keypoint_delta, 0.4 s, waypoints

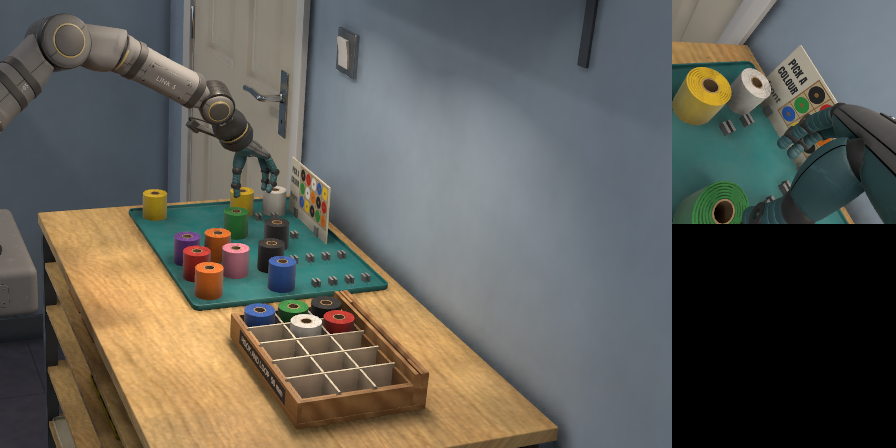R -116 707 2053, 0 100 -1, 74 1 68, 58, tips 13 4 105, 18 74 106, 4 75 106. Base. Camera 803, 2 35 94, 100 -7 0

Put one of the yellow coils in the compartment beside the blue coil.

R476509598513500484488499516t500499500i500500500m500500500
